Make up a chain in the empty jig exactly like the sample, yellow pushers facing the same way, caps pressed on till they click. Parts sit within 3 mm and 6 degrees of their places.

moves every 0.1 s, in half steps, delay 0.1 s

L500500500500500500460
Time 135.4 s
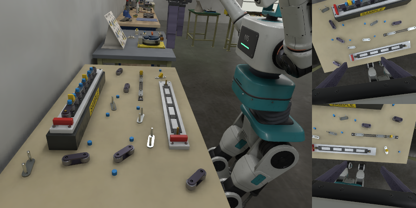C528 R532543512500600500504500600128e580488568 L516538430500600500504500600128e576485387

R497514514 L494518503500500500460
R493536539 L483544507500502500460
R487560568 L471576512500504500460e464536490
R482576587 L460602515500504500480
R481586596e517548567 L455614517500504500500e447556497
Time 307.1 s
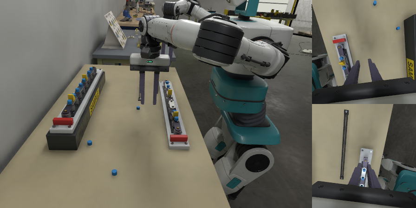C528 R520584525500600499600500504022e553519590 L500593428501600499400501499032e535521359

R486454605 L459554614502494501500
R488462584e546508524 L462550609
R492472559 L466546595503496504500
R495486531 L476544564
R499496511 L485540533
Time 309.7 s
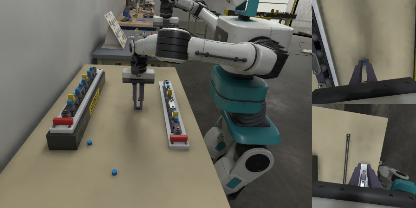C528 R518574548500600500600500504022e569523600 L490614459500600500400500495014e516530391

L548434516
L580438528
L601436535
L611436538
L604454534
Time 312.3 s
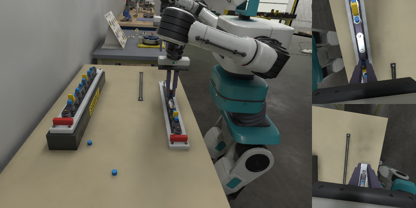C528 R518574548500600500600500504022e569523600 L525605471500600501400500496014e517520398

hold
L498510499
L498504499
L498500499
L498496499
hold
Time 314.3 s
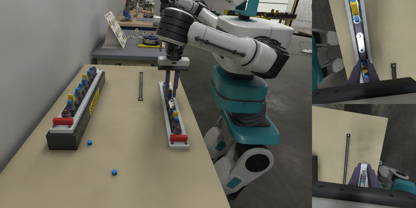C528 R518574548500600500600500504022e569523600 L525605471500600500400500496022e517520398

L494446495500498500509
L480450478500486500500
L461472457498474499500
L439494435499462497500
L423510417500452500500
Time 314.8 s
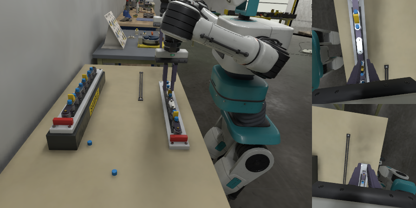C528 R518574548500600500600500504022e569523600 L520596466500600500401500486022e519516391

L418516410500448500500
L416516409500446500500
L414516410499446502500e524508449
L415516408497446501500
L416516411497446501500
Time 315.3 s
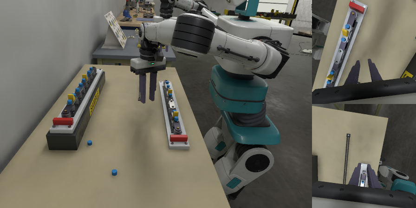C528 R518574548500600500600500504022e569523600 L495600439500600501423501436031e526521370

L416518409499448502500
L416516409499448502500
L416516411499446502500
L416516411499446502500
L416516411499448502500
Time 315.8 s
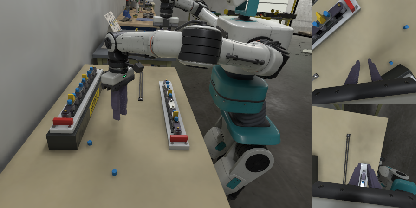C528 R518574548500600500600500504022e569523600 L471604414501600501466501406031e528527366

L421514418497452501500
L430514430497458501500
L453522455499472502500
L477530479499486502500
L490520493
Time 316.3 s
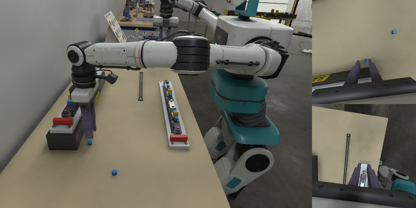C528 R518574548500600500600500504022e569523600 L454610395501600501503501400031e523533371

L496506500
L499500502499500502500
hold
hold
L502518501
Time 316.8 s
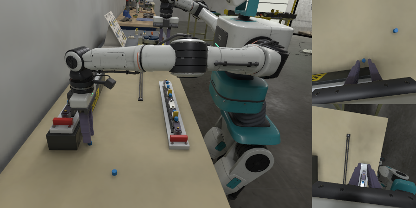C528 R518574548500600500600500504022e569523600 L453612395500600500504500400031e523533371

L502534501
L502528501
L500512500
R500500500
hold
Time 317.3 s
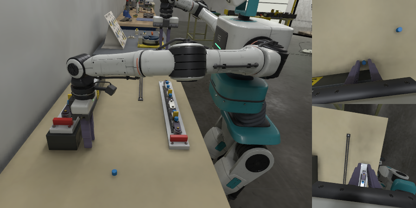C528 R518574548500600500600500504022e569523600 L453617395500600500504500400031e523536371

L499500502499500502469
hold
L500500500500500500500
hold
hold
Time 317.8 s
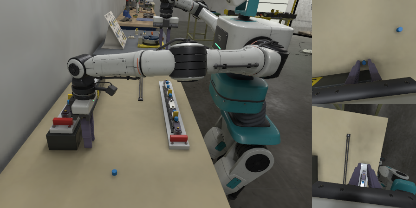C528 R518574548500600500600500504022e569523600 L453617395500600500505500400014e523535371

hold
hold
hold
L504476505500502500500
L512456511500506500500e508468493
L534460529500520500500
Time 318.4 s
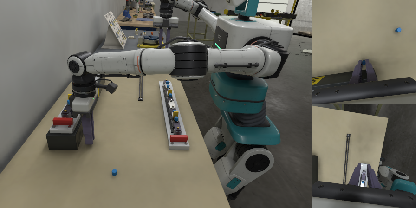C528 R518574548500600500600500504022e569523600 L454612396499600500502500400014e524532370

L559476551501538498500
L577482569501550498500
L591480581501556498500
L595480586501560498500
L597480587501560498500
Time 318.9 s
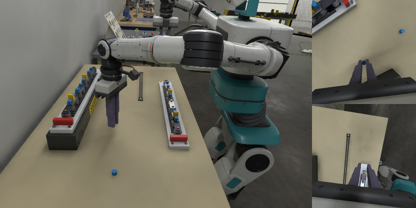C528 R518574548500600500600500504022e569523600 L473607413499600500462499408014e529527364

L597480587499560497500
L595480586499560497500
L596480588501560498500e488478528
L596480588501560498500e483474536
L596480588501560498500e478478547
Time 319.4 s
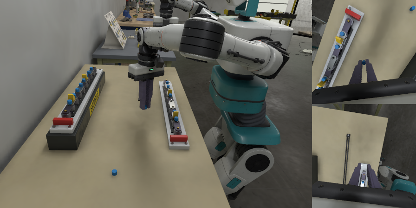C528 R518574548500600500600500504022e569523600 L500601436499600499417499444014e529521367

L593482586502560496500e474482554
L586484578502556496500
L577488569501548498500
L550510546501530498500
L525530522501514498500
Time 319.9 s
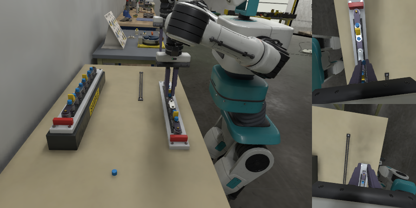C528 R518574548500600500600500504022e569523600 L524597457499600500400499492014e522516382

L508524506
L501508503502502501500
hold
L500500500500500500500
hold
L500504500
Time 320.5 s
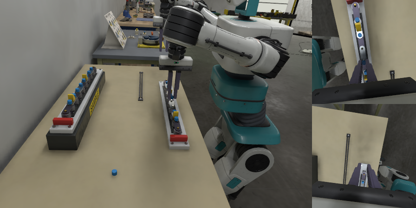C528 R518574548500600500600500504022e569523600 L526601459500600500400500496014e520518385

L501508498
L501510498
L500508500
L500508500
L500510500
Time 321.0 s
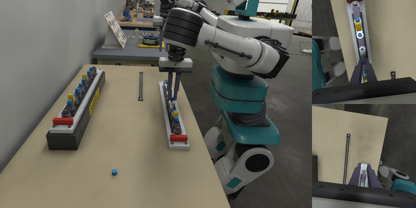C528 R518574548500600500600500504022e569523600 L526603459500600500400500495014e520519385

L500512500499500497500
L500512500
L500510500500500500500
L500514500
L501516498
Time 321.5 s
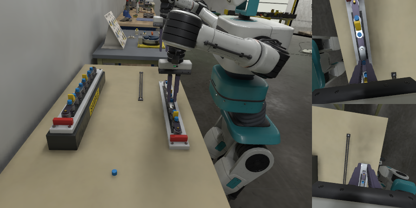C528 R518574548500600500600500504022e569523600 L526605459500600500400500495014e520520386

L501520498
hold
hold
L501510498
L501504498
L501500498
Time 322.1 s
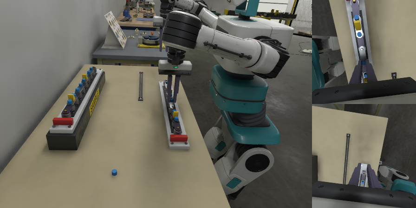C528 R518574548500600500600500504022e569523600 L526606459500600501400500495014e519521386

L501496498
L501494498
hold
hold
L500500500
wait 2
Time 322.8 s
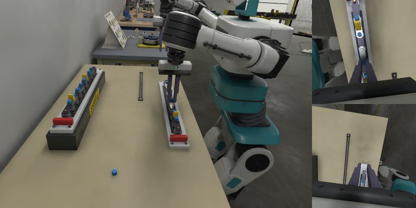C528 R518574548500600500600500504022e569523600 L526606459500600500400500495014e519521385

hold
L500500500
hold
hold
hold
L500500500500500500510
L500500500500500500508
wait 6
L500468500
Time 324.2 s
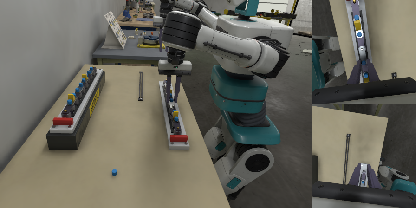C528 R518574548500600500600500504022e569523600 L526606459500600500400500495022e519521386

L497438494500500500509
L488442471
L475460444
L461486419
L452506398
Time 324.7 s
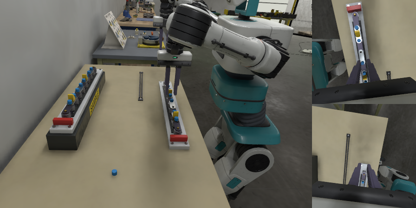C528 R518574548500600500600500504022e569523600 L521594450500600501400500495031e526518372

L448516387e555524411
L445518384
L444516383
L444516383
L445518381
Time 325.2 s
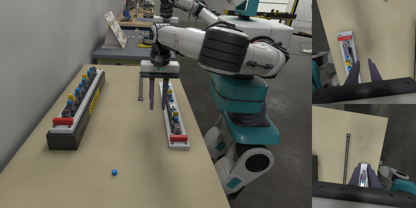C528 R518574548500600500600500504022e569523600 L506598418501600501400501495031e542527350

L445518381
L444516383e536514474
L444516383e528512481
L442516382e514512489
L443518385e507508495
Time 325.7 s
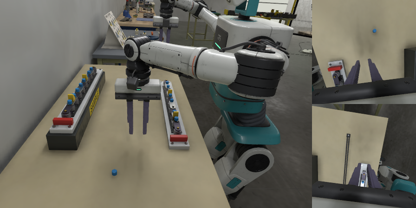C528 R518574548500600500600500504022e569523600 L491602386501600501400501495031e552532342

L448516396
L458518413
L470530444
L483540473
L491528491
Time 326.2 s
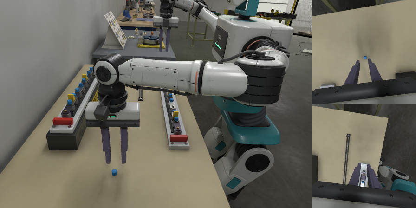C528 R518574548500600500600500504022e569523600 L480608363501600501400501495031e552534342

hold
L499500502497498501500
hold
hold
L499518502502502501500
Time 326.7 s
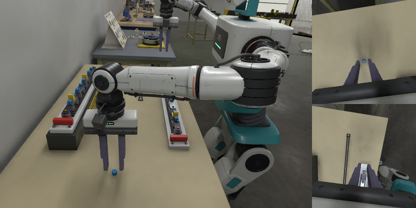C528 R518574548500600500600500504022e569523600 L479612362501600500400501495031e551535342

L499532502
L500526500
L500512500
hold
hold
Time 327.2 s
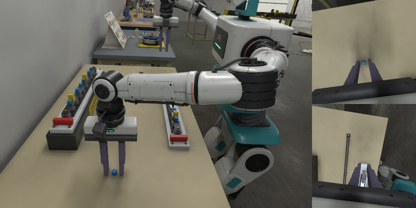C528 R518574548500600500600500504022e569523600 L479617362500600500400500496031e550537342

L500500500500500500469
hold
hold
hold
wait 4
L503478506
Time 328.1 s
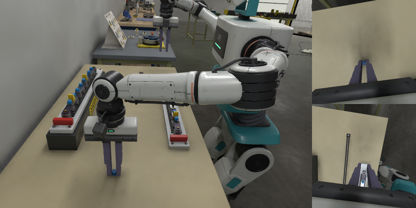C528 R518574548500600500600500504022e569523600 L479617362500600500400500496014e550537342

L509456518
L524458544
L540470570500500500500
L552474595e508486497
L560472610e498480504
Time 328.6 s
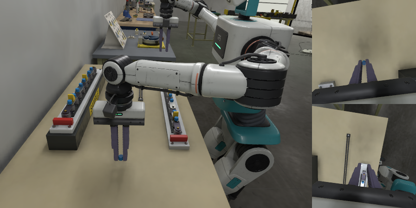C528 R518574548500600500600500504022e569523600 L484609372499600500400499496014e553535341

L563472614
L564472615
L564472615
L563470616
L563470618e447466545
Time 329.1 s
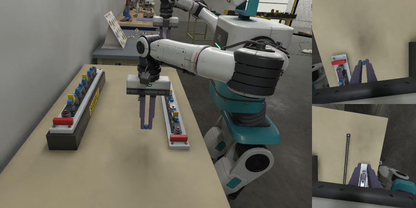C528 R518574548500600500600500504022e569523600 L502601403499600500400499496014e549530344

L563470616e445458555
L563472616e441458566
L563474614e441462575
L554490600e446470578
L543512581
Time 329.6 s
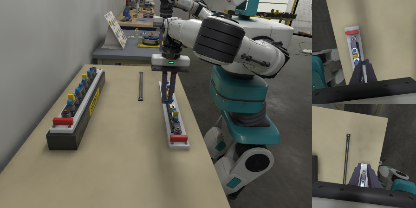C528 R518574548500600500600500504022e569523600 L520593434499600499400499496014e534519361

L528538551
L511554522
L502538505
hold
hold
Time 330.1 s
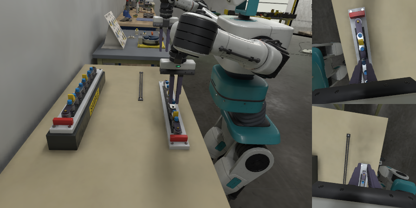C528 R518574548500600500600500504022e569523600 L526601446500600500400500496014e526520372

hold
hold
L500504500
L500508500
L500510500
L500508500
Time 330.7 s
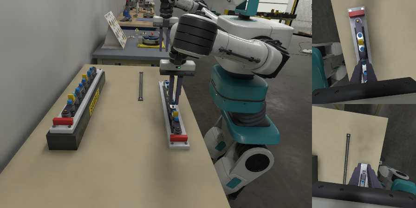C528 R518574548500600500600500504022e569523600 L526602446500600500400500496014e525521372

L500508500
L500510500
L500510500
L500510500
L500510500
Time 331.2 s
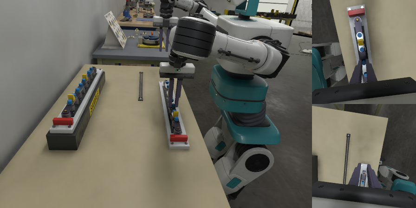C528 R518574548500600500600500504022e569523600 L526605446500600500400500496014e525522372

L500512500
L500516500
L500518500
L500518500
hold
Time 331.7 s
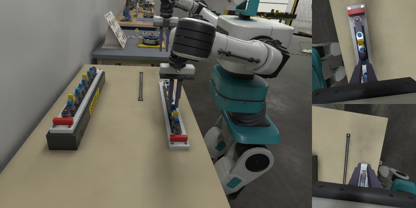C528 R518574548500600500600500504022e569523600 L526606446500600500400500495015e525523372

L500508500
L500504500
L500498500
L500494500
hold
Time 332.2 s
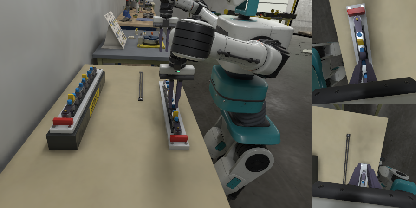C528 R518574548500600500600500504022e569523600 L526606446500600500400500496014e525523372

hold
hold
L500500500
hold
hold
hold
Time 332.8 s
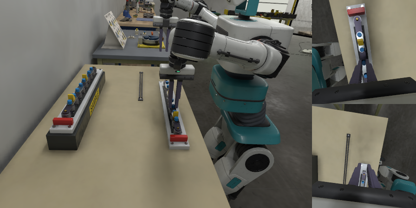C528 R518574548500600500600500504022e569523600 L526606446500600500400500496014e525523372

L500500500
hold
hold
hold
L500500500500500500510
L500500500500500500508
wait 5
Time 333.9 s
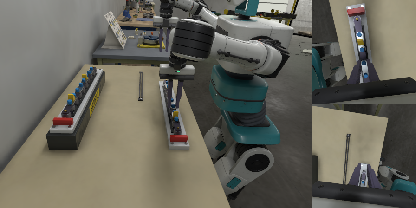C528 R518574548500600500600500504022e569523600 L526606446500600500400500496022e525523372

hold
L500472500500500500540
L497442501500500500540
L497418501500500500540
L497402501498500499540
L496394503498500499523
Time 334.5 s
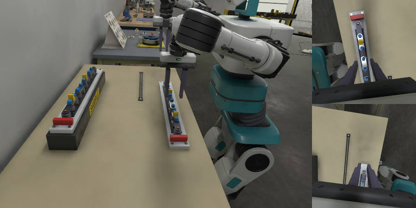C528 R518574548500600500600500504022e569523600 L526588446500600500400500496065e528515371

L498396504e521452504
L499418502e518460505
L499444502e512474504
L498472499
L500492500
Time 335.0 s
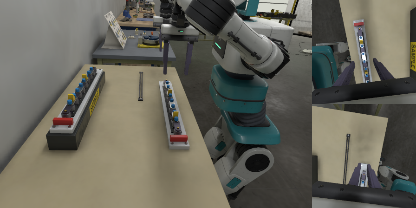C528 R518574548500600500600500504022e569523600 L525569446500600500400500496070e532507372

hold
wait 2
L498500499
hold
L500500500
hold
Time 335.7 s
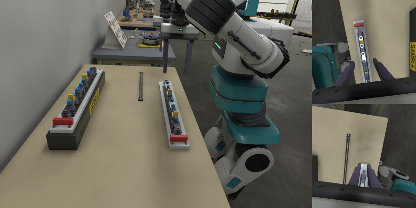C528 R518574548500600500600500504022e569523600 L525569446500600500400500496070e532507372

hold
hold
hold
hold
hold
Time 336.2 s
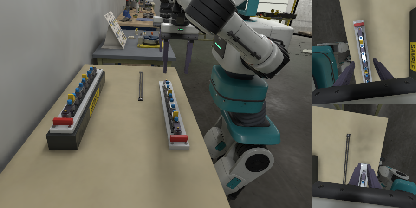C528 R518574548500600500600500504022e569523600 L525569446500600500400500496070e532507372

done
